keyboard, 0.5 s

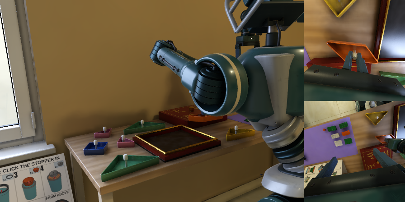R 463 84 1277, 0 100 0, -88 0 -48, 110. L 241 312 1213, 0 100 0, -97 0 -25, 14. Base. Camera 404, -1 20 98, 100 6 0

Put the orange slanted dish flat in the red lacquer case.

L> a94 r17 s38 q4 x14
